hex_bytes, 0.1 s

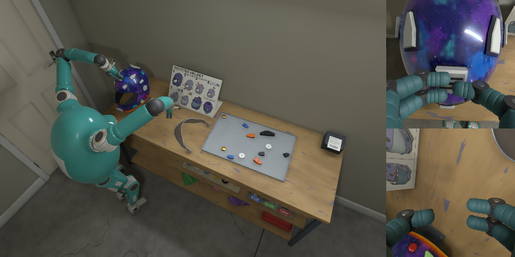R -232 1280 1178, -13 86 49, -8 48 -87, 36, tips 0 -27 130, 12 26 131, -12 26 131. L -580 1089 1335, 20 91 36, 88 -1 -47, 3, tips 0 10 128, 12 -8 128, -12 -11 130. Base. Camera 2211, -4 79 62, 100 5 0

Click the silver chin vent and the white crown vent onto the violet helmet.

800800800800800800B5F8008008008008008008008008008057FD81D800800800EE8800800800800800800800800800800800800
